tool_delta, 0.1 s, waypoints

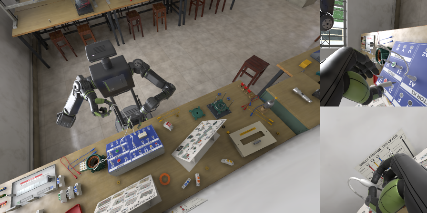R -260 614 347, 96 23 -15, -15 0 -99, 0, tips 18 35 106, 20 54 108, 6 45 63, -10 43 56, -22 42 51. L -212 937 399, -13 78 -62, 98 2 -18, 25, tips 15 -27 125, 21 -67 125, 4 -67 125, -12 -68 122, -28 -70 109. Base. Camera 2018, -4 86 51, 100 4 0

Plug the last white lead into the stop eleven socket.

R500500500500500500501t502511494i501490493m500500500r500500501l500500500 L497504528499506501499t500499500i500500500m500500500r500500500l500500500 B500499500
